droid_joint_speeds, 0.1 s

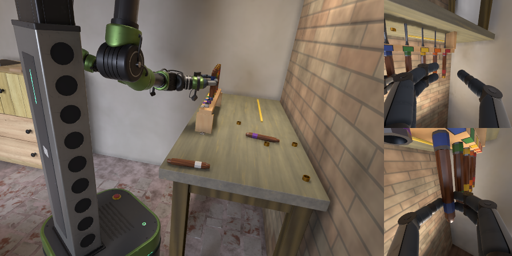R joints -25 -22 100 -96 -64 14, 502 -191 967, 100 3 0, -3 100 1, 15, tips 0 -15 143, 12 16 145, -12 17 145. L joints -43 -19 92 -92 -59 7, 481 43 901, 91 -38 -19, 40 92 4, 35, tips 0 27 146, 12 -26 146, -12 -25 147. Torso joints 699. Base. Camera -363 -863 1181, 68 61 -39, 69 -72 8

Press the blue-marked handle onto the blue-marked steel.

[0.00, 0.01, -0.02, 0.00, 0.00, 0.01, 1.00, 0.000, 0.000, 0.000, 0.000, 0.000, 0.000, 0.000, 0.000, 0.000, 0.00, 0.00, 0.00, 0.00, 0.00, 0.00, 0.72, 0.000, 0.000, 0.000, 0.000, 0.000, 0.000, 0.000, 0.000, 0.000, -0.001, 0.000, 0.000, 0.00]
